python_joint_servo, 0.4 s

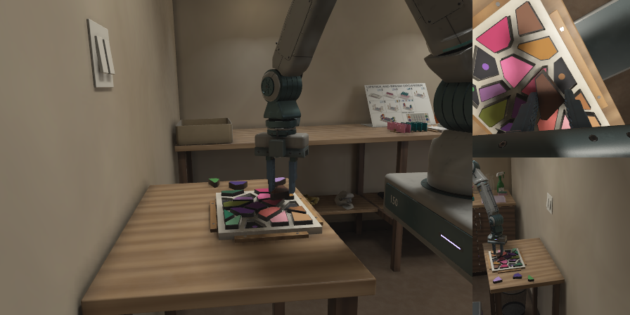R joints -14 28 -41 133 37 31 56, 398 -129 61, 0 1 -100, -92 38 0, 36. Torso joints 496. Base. Camera 494 641 288, 1 -98 -20, -100 0 -3
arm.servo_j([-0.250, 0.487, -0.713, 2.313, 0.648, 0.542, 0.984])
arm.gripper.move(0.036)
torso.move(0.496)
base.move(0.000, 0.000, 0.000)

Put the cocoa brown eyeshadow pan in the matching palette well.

arm.servo_j([-0.204, 0.492, -0.671, 2.391, 0.730, 0.459, 0.958])
arm.gripper.move(0.030)
